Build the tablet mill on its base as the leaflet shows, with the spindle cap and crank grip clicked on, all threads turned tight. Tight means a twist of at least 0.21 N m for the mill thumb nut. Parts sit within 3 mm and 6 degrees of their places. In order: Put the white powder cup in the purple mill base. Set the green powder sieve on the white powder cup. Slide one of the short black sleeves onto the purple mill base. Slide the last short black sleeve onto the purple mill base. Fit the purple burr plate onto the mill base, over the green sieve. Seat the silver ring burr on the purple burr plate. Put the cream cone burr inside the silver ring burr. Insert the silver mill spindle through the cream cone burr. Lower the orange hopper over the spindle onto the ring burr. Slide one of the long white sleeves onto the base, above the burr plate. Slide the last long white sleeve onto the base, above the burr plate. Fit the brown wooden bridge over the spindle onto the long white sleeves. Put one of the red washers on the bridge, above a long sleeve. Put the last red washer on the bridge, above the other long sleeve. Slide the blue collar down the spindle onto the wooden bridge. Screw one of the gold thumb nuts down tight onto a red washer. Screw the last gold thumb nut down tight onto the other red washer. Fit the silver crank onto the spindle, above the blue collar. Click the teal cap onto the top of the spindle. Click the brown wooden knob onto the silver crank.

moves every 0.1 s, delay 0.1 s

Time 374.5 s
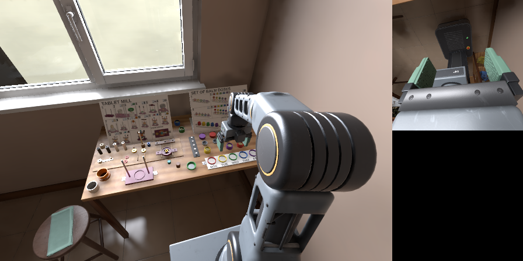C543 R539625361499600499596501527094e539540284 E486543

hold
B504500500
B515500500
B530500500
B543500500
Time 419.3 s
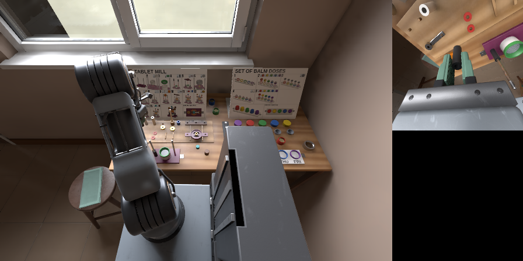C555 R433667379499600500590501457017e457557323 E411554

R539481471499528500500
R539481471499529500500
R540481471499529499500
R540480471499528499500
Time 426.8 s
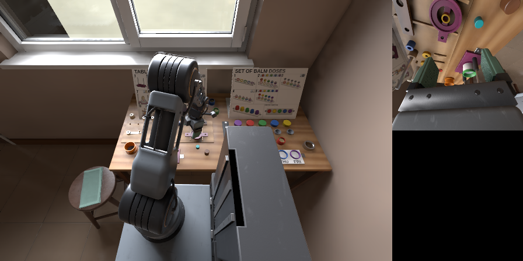C555 R498678377486599495552503414082e493561328 E411554

R513532517504492489500
R506524507503497495500
R502512502
hold
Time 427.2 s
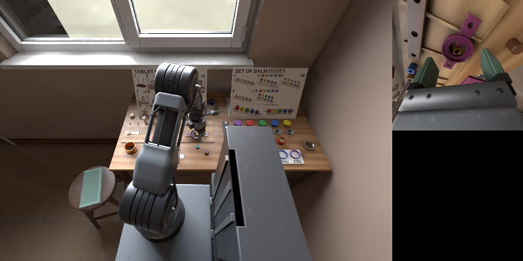C555 R503691384499600500560500420082e493571336 E411554

hold
R500510500
R500519500
R500522500499500500500
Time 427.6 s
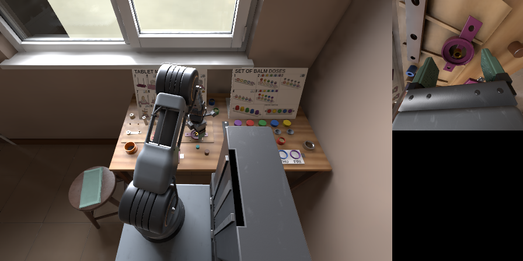C555 R503693384499600500560501420082e493572337 E411554

R500518500
R500510500
R500503500
R500500500
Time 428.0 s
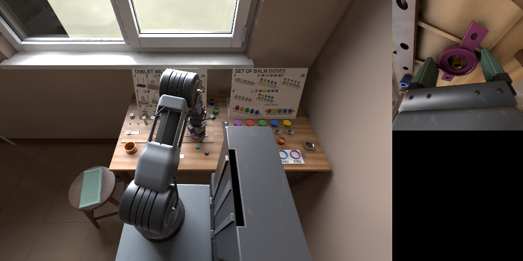C555 R503699384499600499560500420082e494578340 E411554

R500500500500500500476
hold
hold
hold
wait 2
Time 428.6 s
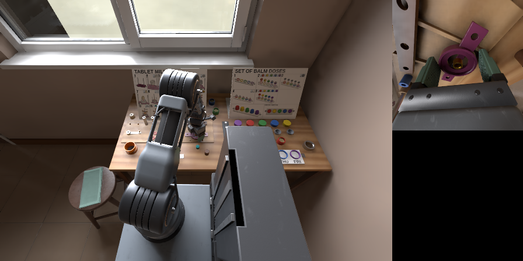C555 R503699384499600499560500420069e494578340 E411554

hold
hold
hold
R500500500500500500490
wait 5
R500487500
R499473500
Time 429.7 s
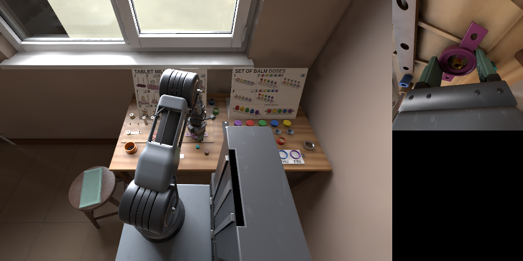C555 R503699384499600499560500420065e494578340 E411554

R498458498
R496450496
R489448491
R481451485
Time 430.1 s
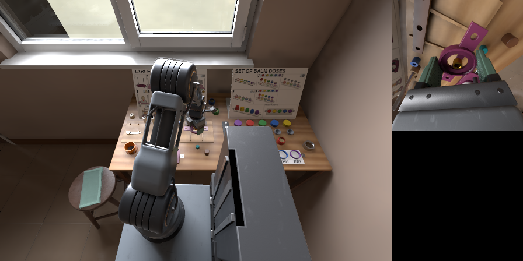C555 R502681383499600500560500420065e491566333 E411554

R472459479
R466467474
R462475470
R459480467500500500500
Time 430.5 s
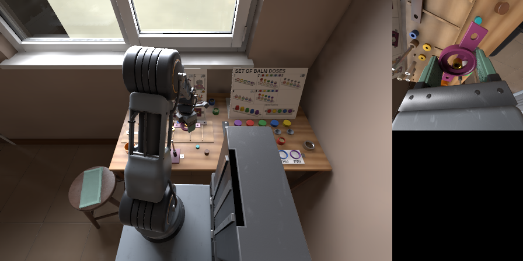C555 R490664373500600500560500420065e484552320 E411554

R458483466
R458485467
R459490468
R461496470
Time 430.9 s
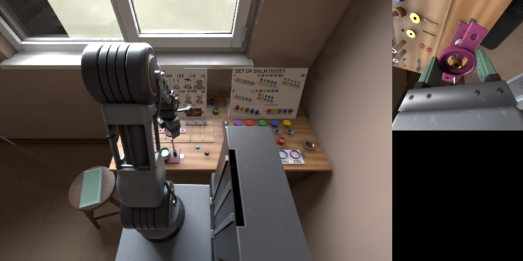C555 R475658361500600500560500420065e476543307 E411554

R472505478
R485512488
R494510496
hold
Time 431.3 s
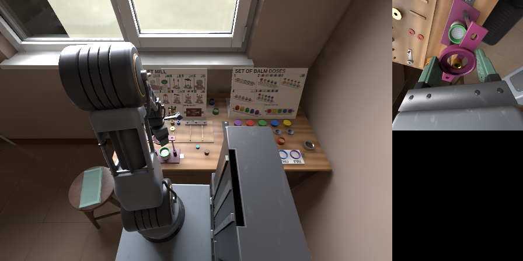C555 R463660350500600499560500420065e472541302 E411554

hold
R500500500
hold
R500502500
R500504500
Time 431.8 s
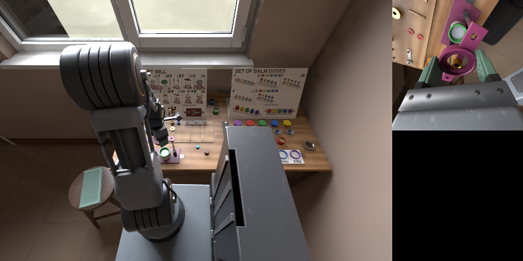C555 R463660350500600500560500420065e472541303 E411554

R500506500
R500506500
R500505500
R500504500
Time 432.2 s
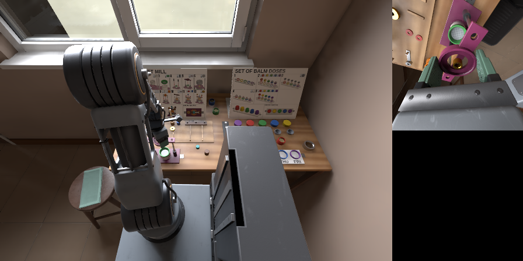C555 R463663350500600500560500420065e471542305 E411554

R500503500
hold
hold
hold
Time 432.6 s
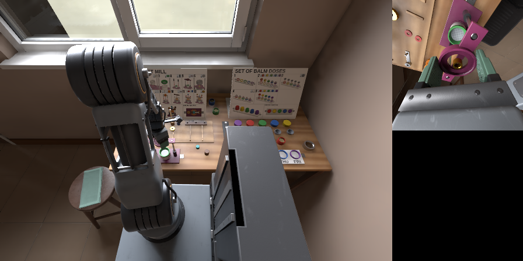C555 R463664350500600500560500420065e471542306 E411554

R500510500
R500523500
R500536500
R501542500
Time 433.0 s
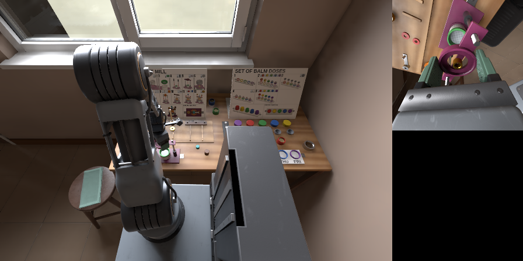C555 R463671351500600500560500420065e471545310 E411554

R501538500
R500530500
R500519500
R500511499
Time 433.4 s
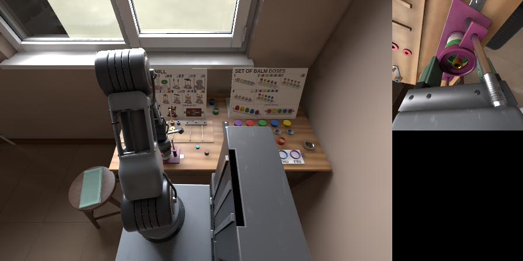C555 R463686351500600500560500420065e468554324 E411554

R501505500
hold
R500501500
hold
R500500500
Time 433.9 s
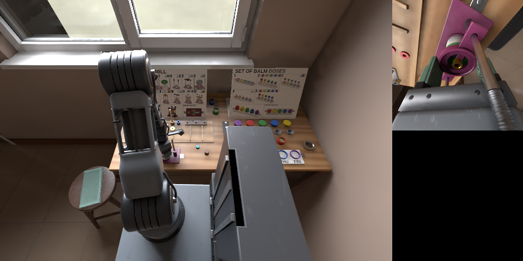C555 R463688351500600500560500420065e468557326 E411554

hold
hold
hold
R500500500500500500510
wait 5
R500499500500500500497
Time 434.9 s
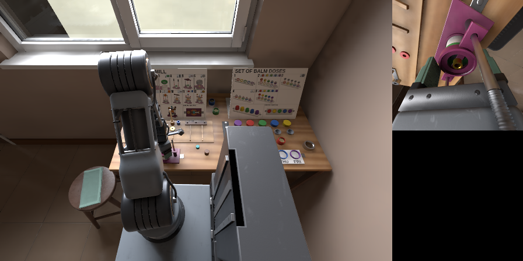C555 R463687351500600500560500420075e468557326 E411554

R500490500
R500478500
R500465500
R500455500
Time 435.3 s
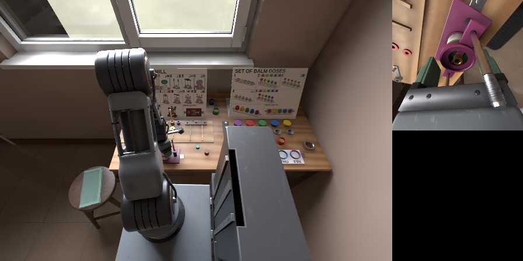C555 R463685351500600500560500420075e469553322 E411554

R503451500
R507453500
R517468502
R529486505
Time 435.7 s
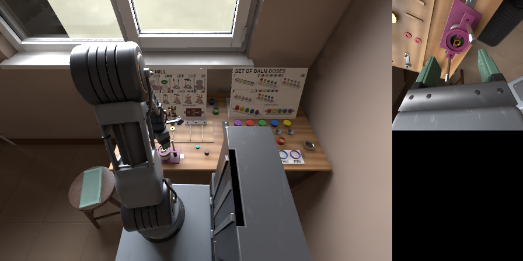C555 R465663351500600500560500420072e472542305 E411554

R541502507
R548511508
R552516508
R552517508
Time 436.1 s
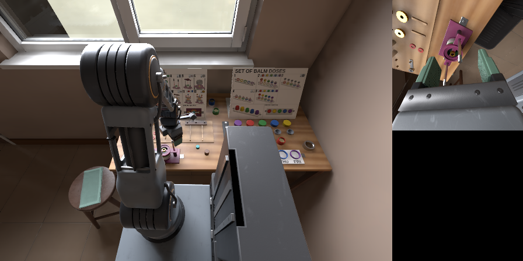C555 R478661353499600500560500420072e479542306 E411554

R552517508
R552517508
R553517508
R553517508
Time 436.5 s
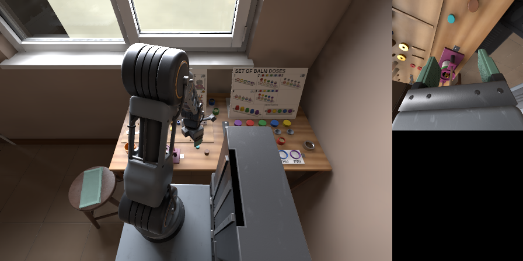C555 R502669358499600500560501420072e490548314 E411554

R552517508
R552518508
R552518508
R552517507
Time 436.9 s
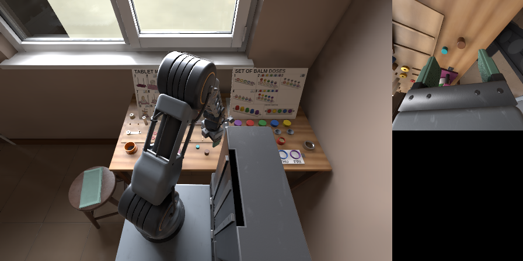C555 R524676362499600500560501420072e503556320 E411554

R551518507
R549519508
R538519506
R523519504
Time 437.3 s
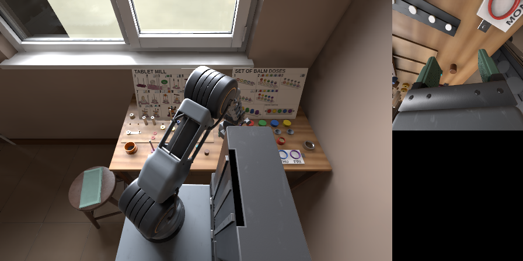C555 R543682365499600500560501420072e515567323 E411554

R510513502
hold
R501500500
hold
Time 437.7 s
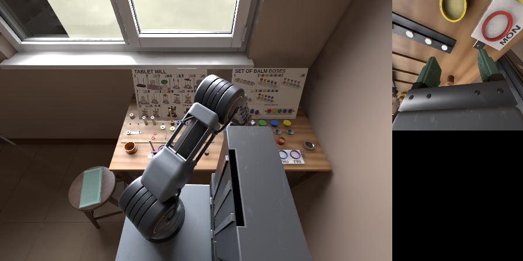C555 R551689367499600500560501420072e519573325 E411554

hold
B496500500
B489500500
B479500500
B469500500
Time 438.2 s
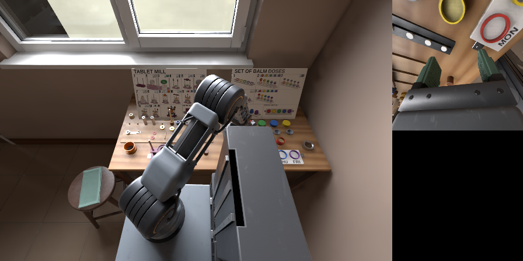C555 R552689367499600500560500420072e520573325 E411554

B460500500
B453500500
B446500500
B439500500
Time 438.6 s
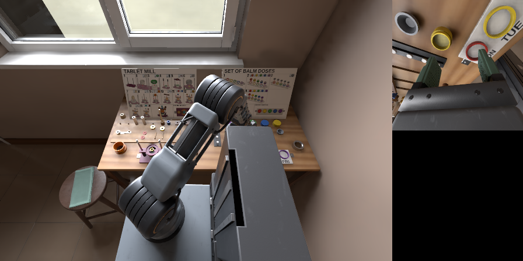C555 R552689367499600500560500420072e519573325 E411554

B435500500
B432500500
B430500500
B429500500
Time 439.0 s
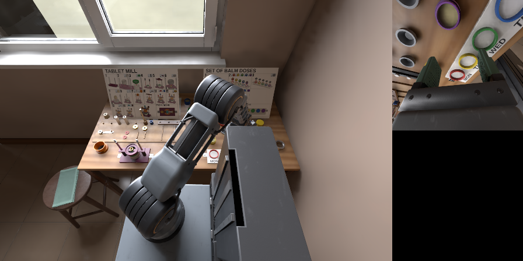C555 R551689367499600500560501420072e523573325 E411554

B430500500
B433500500
B437500500
B442500500
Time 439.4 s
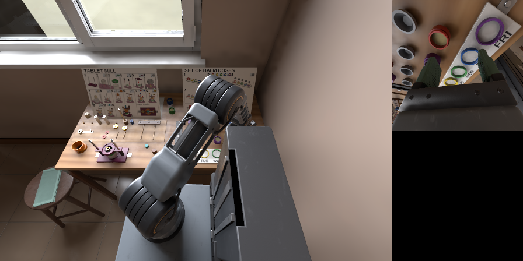C555 R551689367499600500560501420072e519573325 E411554

B448500500
B455500500
B464500500
B473500500
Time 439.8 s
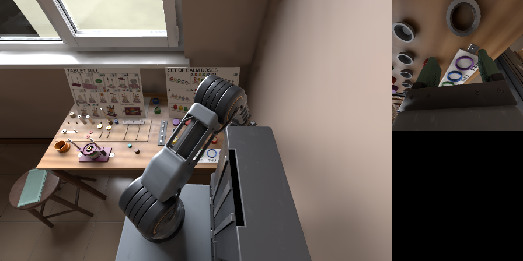C555 R551689367499600500560501420072e519573325 E411554

R499500500 B483500500
B492500500
hold
hold
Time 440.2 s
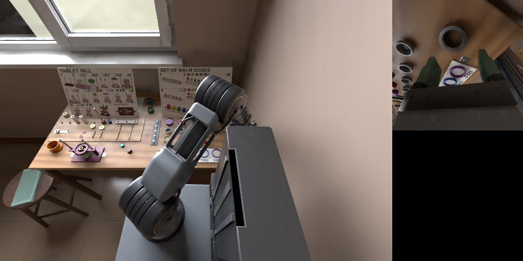C555 R551689367499600500560501420072e519573325 E411554

hold
hold
R501495502
R503492504
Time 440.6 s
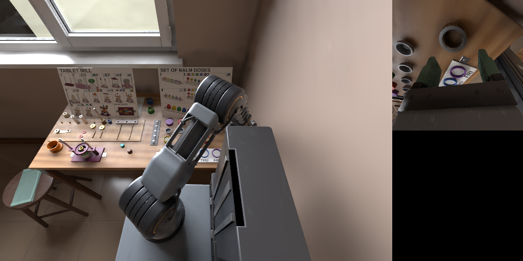C555 R551689367499600500560501420072e519573325 E411554

R507499508
R509509510
R507515508
R504514505
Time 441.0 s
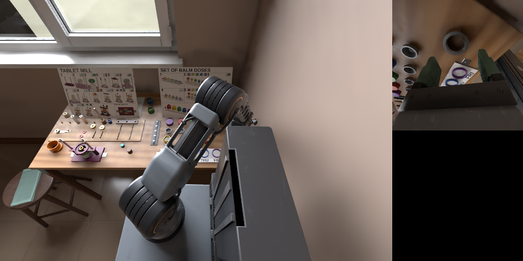C555 R554689370499600500560501420072e520575326 E411554

R501509502
hold
hold
hold
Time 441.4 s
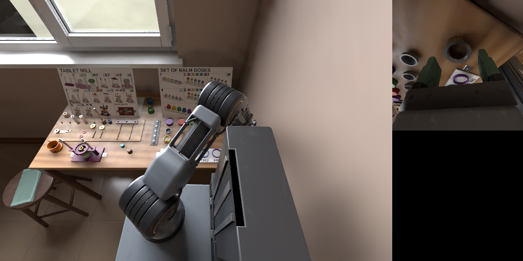C555 R555693371499600500560501420072e521579327 E411554

R500510500
R500519499
R500522499
R500519500
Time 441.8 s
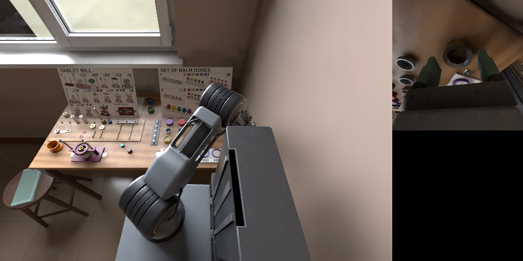C555 R555698371499600500560501420072e522581328 E411554

R500512500
hold
hold
R500500500500500500477
R500500500
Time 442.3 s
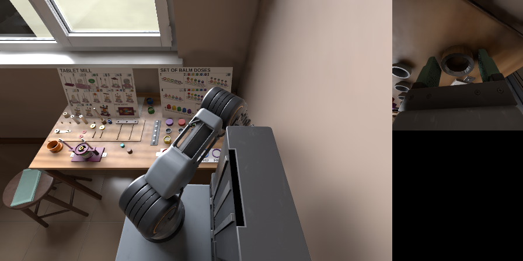C555 R555702371499600500560501420072e523585329 E411554

hold
hold
hold
hold
hold
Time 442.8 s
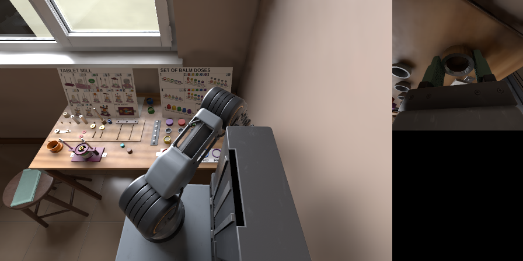C555 R555702371499600500560501420055e523585329 E411554

hold
hold
R500500500500500500490
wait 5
R499488500
R496475499
R487464497
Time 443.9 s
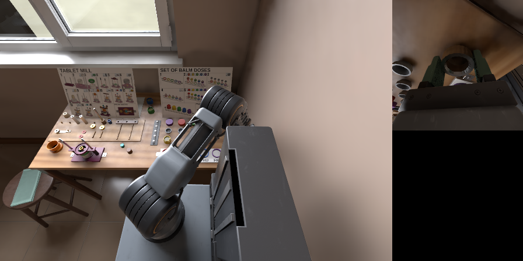C555 R555701371499600500560500420055e523584329 E411554

R477460495
R467461493500499500500
R460467491
R456474490500498500500
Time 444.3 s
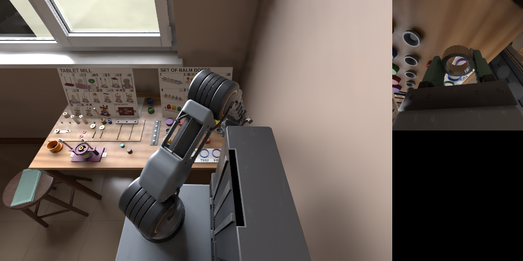C555 R544683368500600501561501420055e515569325 E411554

R454477490
R452478490
R452479489499499501500
R452479489
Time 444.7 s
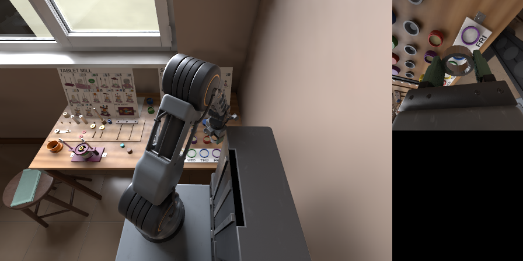C555 R524673363500600500562500421055e503556319 E411554

R452479490500499500500
R452478490500498500500
R452479489
R453479489500499501500
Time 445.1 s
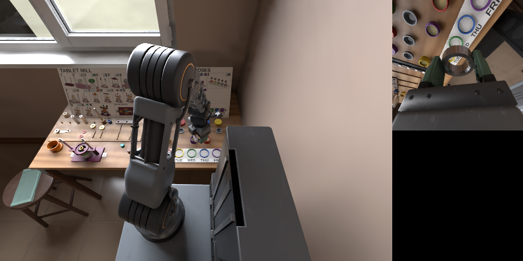C555 R504664358500600500563500423055e491547312 E411554

R453479490500499501500
R453481490
R455485490500499500500
R466493493
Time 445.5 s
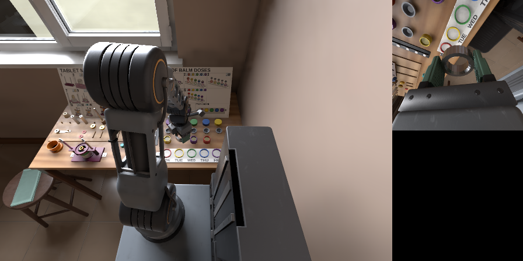C555 R485656353500600500564500423055e481540301 E411554

R478500495500499501500
R490502498
hold
hold
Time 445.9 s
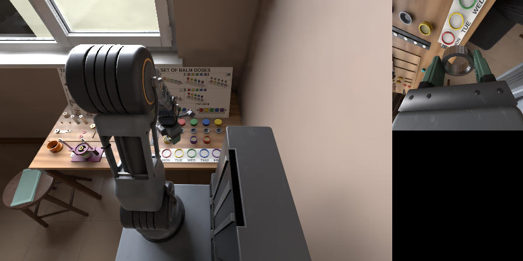C555 R477656351500600500565500424055e477539298 E411554

hold
hold
B504500500
B512500500
B522500500
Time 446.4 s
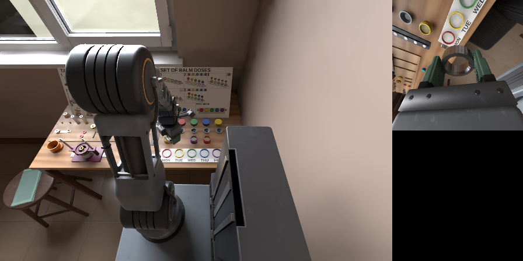C555 R477656351499600500565501424055e477539298 E411554

B531500500
B538500500
B546500501
B553500501
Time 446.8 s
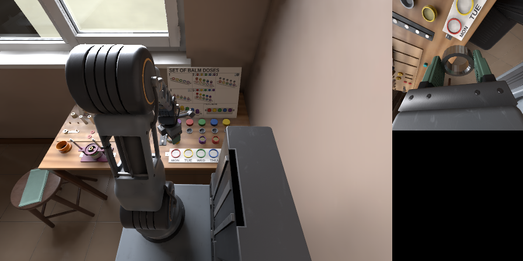C555 R477656351499600500565501424055e479539298 E411554

B559500501
B563500500
B567500500
B570500500
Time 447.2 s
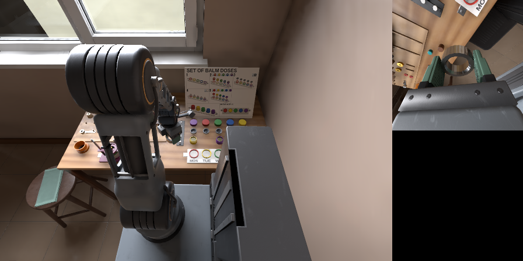C555 R477656351499600500565501424055e481539298 E411554

B572500501
B572500501
B571500501
B569500501
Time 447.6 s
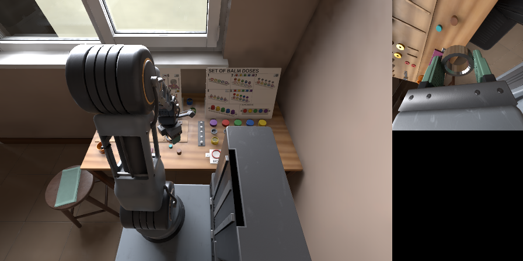C555 R477656351500600500565500424055e477539298 E411554

B565500501
B561500500
B556500500
B550500500
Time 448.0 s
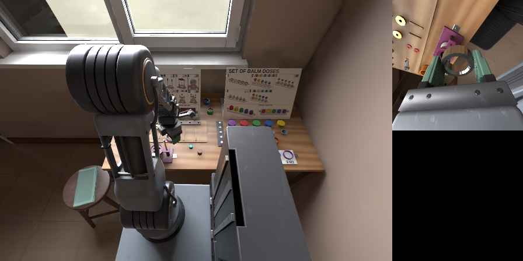C555 R477656351500600500565500424055e480539298 E411554

R500499500 B542500500
B534500500
B526500500
B517500501
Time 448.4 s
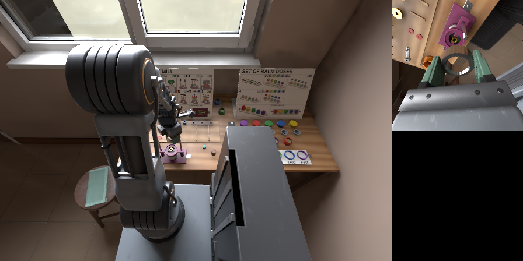C555 R477656351500600500565500424055e479539298 E411554

B508500500
hold
hold
hold
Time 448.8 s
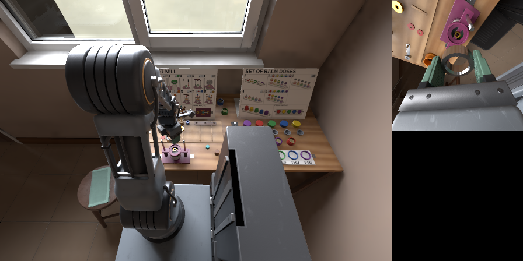C555 R477656351500600500565501424055e477539298 E411554

hold
R500508500
R499518501
R499529501499500500500
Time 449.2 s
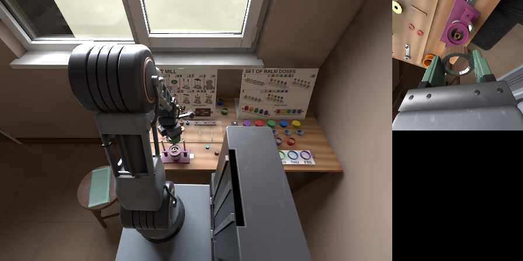C555 R477658351500600500565500424055e477539300 E411554

R500536501
R500539500
R500536500
R500527500
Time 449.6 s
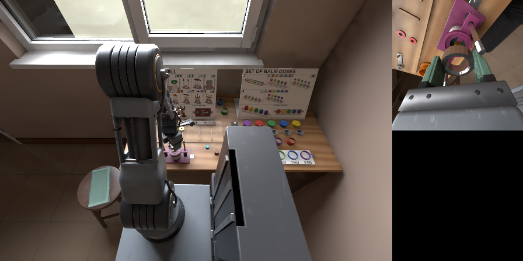C555 R477674351500600499565500424055e477546313 E411554

R500518500
R500509499
hold
hold
